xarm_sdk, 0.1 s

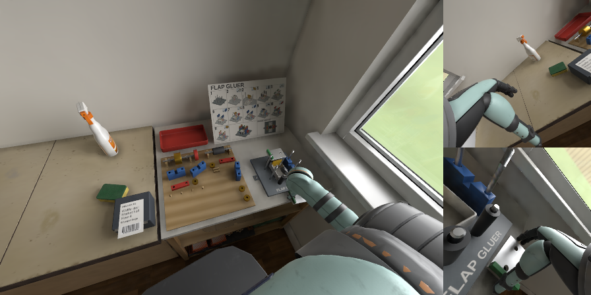R 222 -503 724, 2 4 -100, -27 -96 -4, 81, tips 12 -10 103, 18 87 104, 3 89 105. L 338 395 1030, 0 0 -100, -100 0 0, 81, tips 13 10 103, 18 -89 104, 3 -90 105. Base. Head -27 44. Camera 118 -38 1384, 56 -33 -76, -46 -89 5
right.set_servo_cartesian([221.8, -503.2, 724.5, -177.5, -0.4, -15.8])
right.set_gripper_position(850)
right.move_thumb(12.5, -10.3, 103.3)
right.move_index(18.0, 87.5, 104.4)
right.move_middle(3.5, 89.1, 105.3)
left.set_servo_cartesian([337.7, 395.1, 1030.1, 179.7, -0.1, -89.8])
left.set_gripper_position(850)
left.move_thumb(12.8, 10.4, 103.3)
left.move_index(17.8, -89.1, 104.2)
left.move_middle(3.5, -89.6, 105.2)
base.move(0.0, 0.0, 0.0)
head.move(-27.4, 44.2)

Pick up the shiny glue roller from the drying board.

right.set_servo_cartesian([222.3, -503.2, 722.2, -177.4, -0.4, -15.8])
right.set_gripper_position(794)
right.move_thumb(12.4, -5.7, 104.2)
right.move_index(17.2, 79.6, 105.2)
right.move_middle(3.5, 84.6, 105.4)
left.set_servo_cartesian([337.8, 395.0, 1030.2, 179.7, -0.1, -89.8])
base.move(0.1, 0.0, 0.0)
